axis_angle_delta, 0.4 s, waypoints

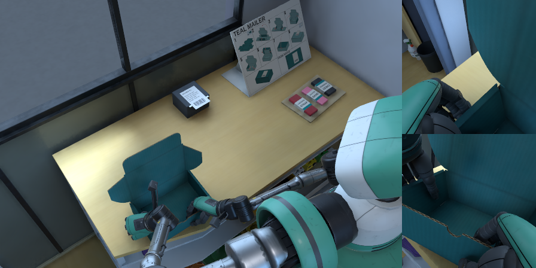R 339 308 28, 0 46 -89, 95 28 14, 0, tips 17 43 123, 18 55 124, 5 54 125, -12 52 119, -27 51 108. L 412 461 40, 39 -22 -89, -24 -96 14, 17, tips 18 -31 124, 20 -64 125, 4 -60 122, -12 -62 122, -27 -64 109. Base. Camera -179 516 1205, 56 -26 -78, -43 -90 0

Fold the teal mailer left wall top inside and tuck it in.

right position: 0.1 -0.4 -0.5; rotation: -0.61 0.49 -0.63 0.6; thumb: -0.5 2.1 -1.0; index: 0.1 -2.0 -1.0; middle: 0.0 -0.9 -0.5; ring: 0.0 -0.2 -0.1; little: 0.0 0.0 0.0
left position: 0.0 0.0 0.0; gripper: 0.2; thumb: 0.2 -3.1 -1.3; index: 0.1 1.5 -0.5; middle: 0.0 0.1 0.0; ring: 0.0 -0.1 0.0; little: 0.0 0.0 0.0
base: 0.0 0.0 0.0
